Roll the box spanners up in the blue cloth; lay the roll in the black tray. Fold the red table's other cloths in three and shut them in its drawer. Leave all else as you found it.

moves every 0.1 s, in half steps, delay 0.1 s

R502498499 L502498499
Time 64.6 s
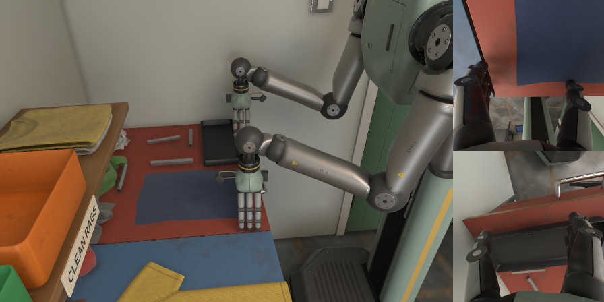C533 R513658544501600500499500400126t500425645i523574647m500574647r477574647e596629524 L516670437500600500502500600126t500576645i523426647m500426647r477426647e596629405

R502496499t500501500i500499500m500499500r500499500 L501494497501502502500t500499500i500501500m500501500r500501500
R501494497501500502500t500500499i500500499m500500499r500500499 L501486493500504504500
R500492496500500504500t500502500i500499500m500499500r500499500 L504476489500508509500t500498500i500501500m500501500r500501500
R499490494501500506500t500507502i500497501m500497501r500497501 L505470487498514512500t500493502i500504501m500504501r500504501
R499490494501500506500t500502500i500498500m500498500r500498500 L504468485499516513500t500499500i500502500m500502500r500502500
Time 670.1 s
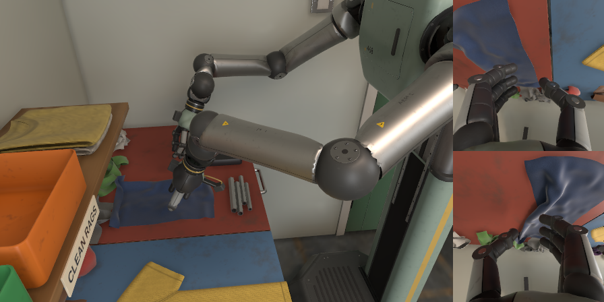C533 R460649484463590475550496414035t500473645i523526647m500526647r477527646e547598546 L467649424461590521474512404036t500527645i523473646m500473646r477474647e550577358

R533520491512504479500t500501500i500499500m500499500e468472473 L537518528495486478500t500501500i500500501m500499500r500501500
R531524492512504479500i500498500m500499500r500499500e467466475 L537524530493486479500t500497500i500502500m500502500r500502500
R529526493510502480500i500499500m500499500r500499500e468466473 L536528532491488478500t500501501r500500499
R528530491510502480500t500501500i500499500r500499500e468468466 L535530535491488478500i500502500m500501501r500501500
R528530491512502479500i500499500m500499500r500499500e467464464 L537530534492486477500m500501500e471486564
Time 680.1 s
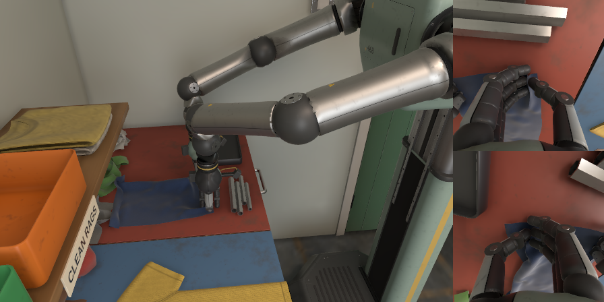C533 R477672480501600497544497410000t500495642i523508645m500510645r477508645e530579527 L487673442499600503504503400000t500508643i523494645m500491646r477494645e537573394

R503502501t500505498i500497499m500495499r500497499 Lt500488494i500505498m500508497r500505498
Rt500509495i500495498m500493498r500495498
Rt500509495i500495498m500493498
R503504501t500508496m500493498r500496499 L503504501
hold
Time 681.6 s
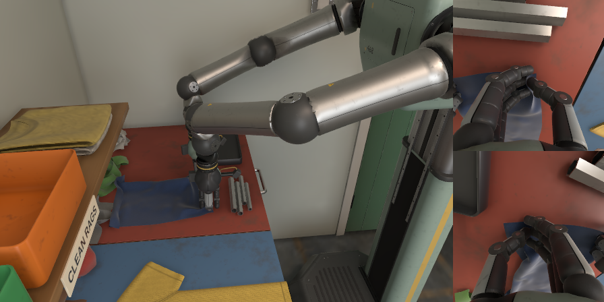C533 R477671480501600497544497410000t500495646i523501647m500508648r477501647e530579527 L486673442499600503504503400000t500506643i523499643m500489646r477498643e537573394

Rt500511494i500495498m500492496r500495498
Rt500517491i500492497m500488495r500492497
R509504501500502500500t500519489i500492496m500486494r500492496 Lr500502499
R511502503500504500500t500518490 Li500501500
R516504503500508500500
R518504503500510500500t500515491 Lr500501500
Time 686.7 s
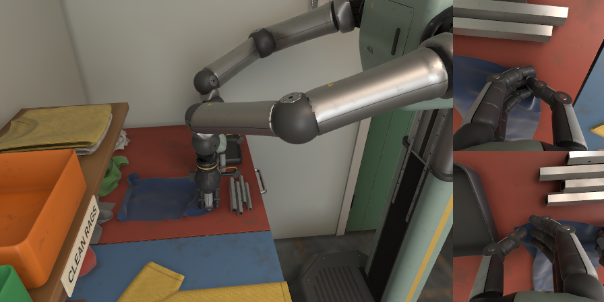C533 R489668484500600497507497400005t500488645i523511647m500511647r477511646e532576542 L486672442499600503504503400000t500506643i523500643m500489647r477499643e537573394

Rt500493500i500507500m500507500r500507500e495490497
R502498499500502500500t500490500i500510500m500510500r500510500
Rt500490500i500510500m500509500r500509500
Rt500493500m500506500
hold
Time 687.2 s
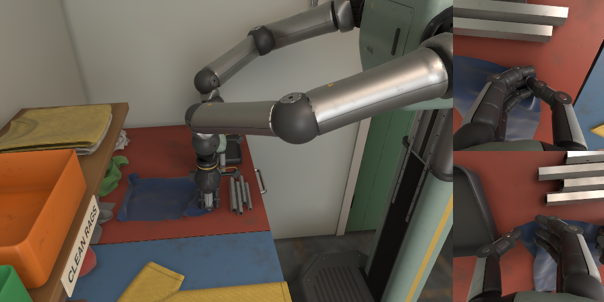C533 R489668484500600496506496400025t500478645i523521647m500521646r477521646e531574542 L486672443499600503504503400000t500506643i523500643m500489646r477499643e537573394

Ri500501500
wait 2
R502498499500496500500
R501500497500492500500e493486492
R501500496500486500500e488476489
R500500494498482501500
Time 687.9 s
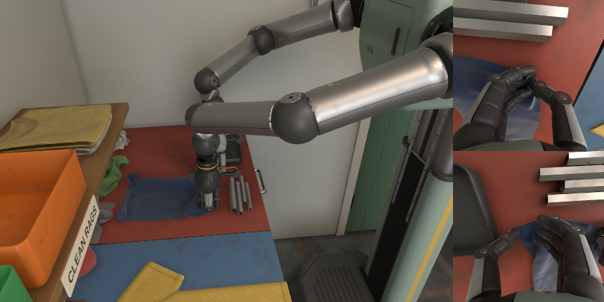C533 R489668484501600496510496401029t500475645i523523647m500523647r477523646e530572542 L486672442499600503504503400000t500506643i523500643m500489647r477499643e537573394

R502500493498480501500
R503502495500480500500
R503502495500480500500
R502502493500480500500
R501504496500484500500
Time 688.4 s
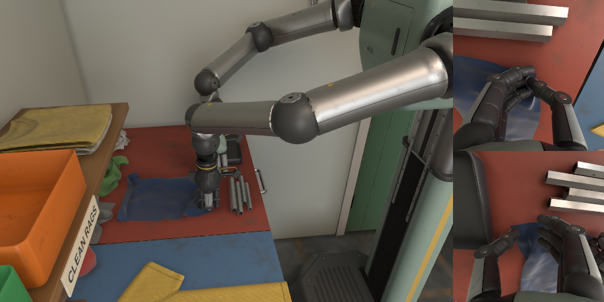C533 R489669483501600496526496404029t500475645i523523647m500523647r477523646e530571541 L486672443499600503504503400000t500506643i523500643m500489646r477499643e537573394

R501506497500490500500
R503506497500494500500
R503506497
R502504499
hold
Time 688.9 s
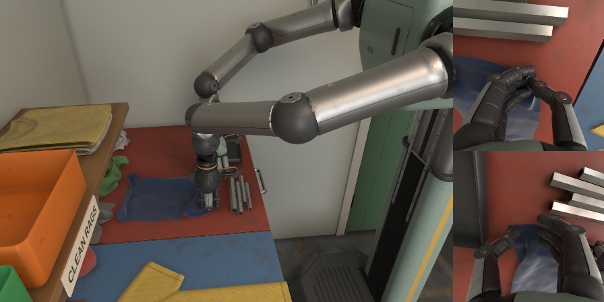C533 R489671482502600496535495407029t500475645i523523647m500523647r477523646e529571539 L486672443499600503504503400000t500506643i523500643m500489646r477499643e537573394

hold
hold
R502500499
R502502499
R503504497
R503504497
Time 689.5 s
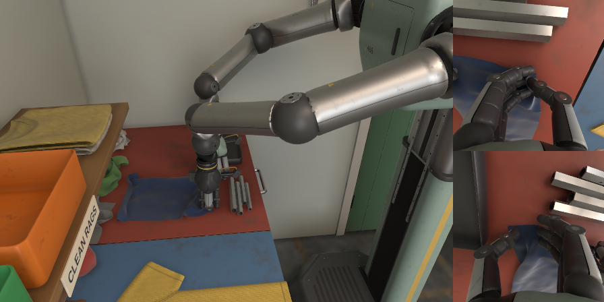C533 R489671482502600496535496406029t500476645i523523647m500523647r477523646e529572539 L486672442499600503504503400000t500506643i523500643m500489647r477499643e537573394

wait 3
Rt500501500i500498500m500498500r500499500
Rt500503500
R504504499t500509498i500495499m500495499r500495499
Rt500516495i500492498m500492498r500492498
Rt500516494i500491497m500492497r500491497
Rt500512496i500492498m500493498r500492498
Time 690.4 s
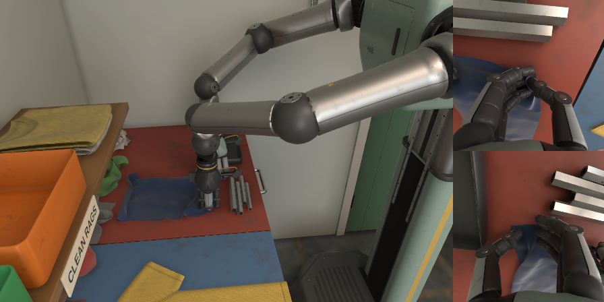C533 R489672482502600496535496406018t500482643i523519646m500518646r477519646e529572539 L486672443499600503504503400000t500506643i523500643m500489646r477500643e537573394

R502500499t500492504i500503502m500503502r500503502
R502500499i500506502
R502498499i500506502m500506502 L502498499
Rt500491503m500505501
Rt500491502
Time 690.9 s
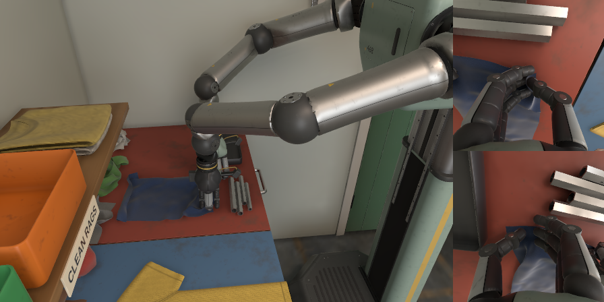C533 R489672482502600496535495407014t500486643i523518646m500517646r477518646e529572539 L486672442499600503504503400000t500505643i523500643m500489647r477500643e537573395

Rt500491503m500501500
Rt500491503
Rt500491503m500499500
hold
R503504503500502500500t500500501i500497500m500497500r500496500
R503502503502506499500t500504501i500495500m500495500r500495500
R503502503502510499500i500495500m500495500r500495500
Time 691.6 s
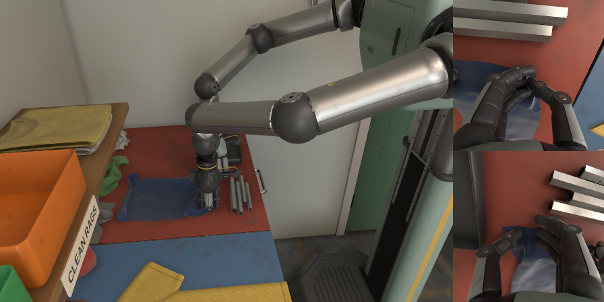C533 R489671482501600496535496406020t500480645i523518647m500519647r477518647e529572539 L486672442499600503504503400000t500505643i523500643m500489647r477499643e537573395

R504500499502516499500t500504500i500495500m500495500r500495500
R506498498502520499500t500504499i500498499m500498499r500497499
R504496499503522501500t500501500i500499500m500499500r500500499
R502494499503522501500t500497500i500503500m500502500r500504500
R502494499503522501500
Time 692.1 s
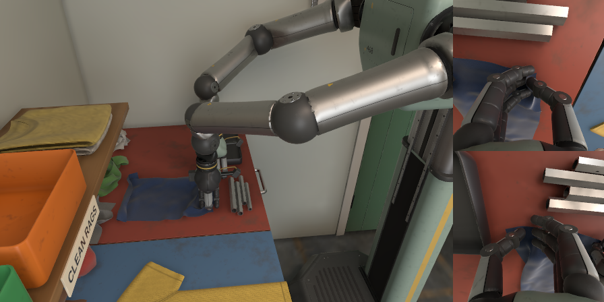C533 R489671482501600498520498402009t500486644i523513646m500513646r477512646e530573539 L486672443500600503504503400000t500505643i523500643m500489647r477500643e536573395

R502494499503522501500t500496500i500504500m500504500r500504500e495492491
R502494499502522499500t500496500i500504500m500504500r500504500
R498492501500524500500
R499496503498524501500t500496500i500504500m500504500r500504500 Li500501500
R497496505499524503500
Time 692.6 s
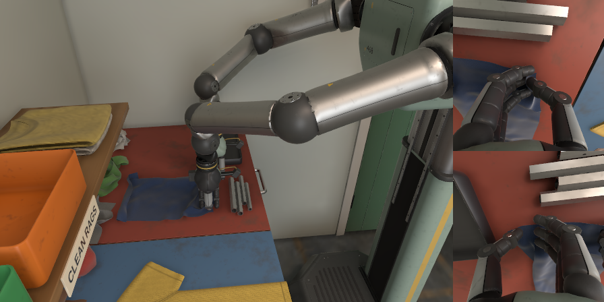C533 R489670482500600499499499400019t500481645i523518646m500518646r477518646e529572538 L486672443499600503504503400000t500505643i523500643m500489647r477500643e536573395

R496498506496524501500t500496500i500504500m500504500r500504500
R495500504496522501500
R497504503496516501500t500497500i500503500
R499506503498508501500
R501506502i500501500m500501500r500501500
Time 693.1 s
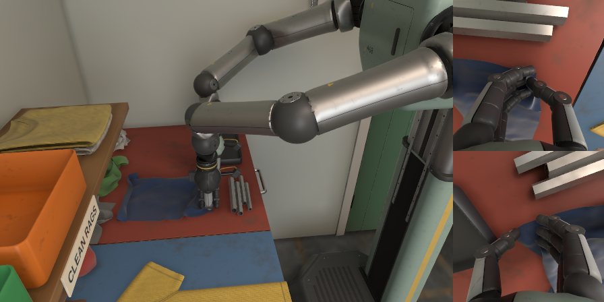C533 R487670483499600496479496402027t500477645i523522647m500522646r477522646e531574541 L486672443499600503504503400000t500505643i523501643m500489647r477500643e537573395

R502504499
hold
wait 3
R504496499
R504492499t500499501
R502490499
